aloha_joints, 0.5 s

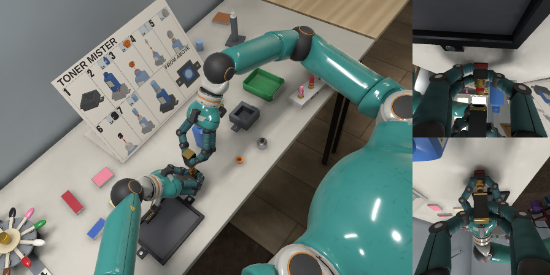R joints 126 44 -56 99 101 -72 -94, 483 126 909, 1 62 -78, -100 1 0, 18, tips 0 -18 144, 12 17 146, -12 17 146. L joints 138 94 -103 115 -35 50 26, 486 142 823, -1 -73 -68, 100 -1 -1, 18, tips 0 16 145, 12 -19 146, -12 -19 146. Torso joints 242. Base. Camera 53 409 1665, 46 -37 -81, -76 -64 -14
[2.404, 1.642, -1.790, 2.001, -0.619, 0.871, 0.458, 0.14, 0.000, 0.016, 0.145, 0.012, -0.019, 0.146, -0.012, -0.019, 0.146, 2.198, 0.762, -0.971, 1.720, 1.768, -1.254, -1.644, 0.15, 0.000, -0.018, 0.144, 0.012, 0.017, 0.146, -0.012, 0.017, 0.146, 0.242, 0.000, 0.000, 0.000]

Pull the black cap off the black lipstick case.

[2.398, 1.638, -1.793, 1.999, -0.618, 0.866, 0.453, 0.03, 0.000, -0.018, 0.124, 0.012, 0.008, 0.134, -0.012, 0.007, 0.134, 2.170, 0.880, -0.929, 2.031, 1.757, -1.228, -1.431, 0.03, 0.000, 0.013, 0.126, 0.012, -0.009, 0.134, -0.012, -0.011, 0.133, 0.244, 0.000, 0.000, 0.000]
